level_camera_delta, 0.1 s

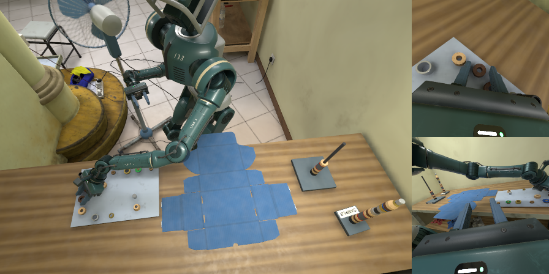R -293 805 708, 46 -1 -89, -89 -1 -46, 42. L -521 937 288, -62 64 -45, -60 -1 80, 42. Base. Camera 967, 1 84 54, 100 -1 0

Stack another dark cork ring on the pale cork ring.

R500500500 L500502500 B500500500
